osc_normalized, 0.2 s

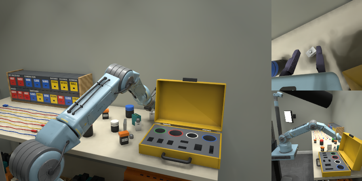R 851 -98 79, 73 -18 -66, -23 -97 0, 47. Base. Camera -336 -465 544, 89 37 -27, 38 -93 -2

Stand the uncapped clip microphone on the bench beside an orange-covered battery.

[0.001, 0.006, -0.084, 0.000, 0.000, 0.000, -0.30, 0.000, 0.000, 0.000]
